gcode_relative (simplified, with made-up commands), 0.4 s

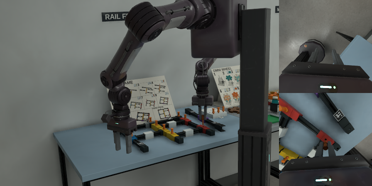R 209 -287 86, 0 0 -100, -99 -17 0, 15. L 300 395 152, 0 0 -100, 98 -17 0, 44. Base. Camera -315 1323 602, 48 -85 -21, -87 -48 -6

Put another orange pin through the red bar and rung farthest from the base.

T1 G91 G1 X-0.4 Y1.5 Z-11.5 A0.0 B0.0 C0.0 S0.0
